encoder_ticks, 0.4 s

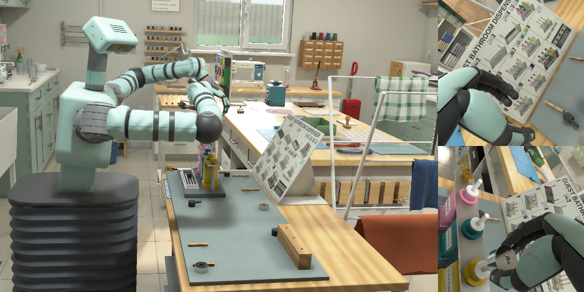R joints 91 29 -60 104 90 -91 76, 447 96 217, 0 1 -100, 71 70 1, 28, tips 12 18 104, 20 58 105, 5 59 105. L joints 66 91 -40 110 114 -79 43, 499 318 274, 1 -1 -100, -94 34 -1, 41, tips 13 -13 104, 20 -66 106, 6 -66 105. Torso joints 249. Base. Camera 156 -1682 631, 17 96 -24, 99 -17 5
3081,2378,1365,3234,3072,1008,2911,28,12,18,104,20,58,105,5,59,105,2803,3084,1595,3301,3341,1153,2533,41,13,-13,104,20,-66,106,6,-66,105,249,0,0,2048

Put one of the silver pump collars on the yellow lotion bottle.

3068,2369,1347,3234,3046,1009,2913,13,13,34,100,19,52,104,5,51,103,2803,3084,1594,3301,3341,1152,2533,41,13,-13,104,20,-66,106,6,-66,105,249,0,0,2048
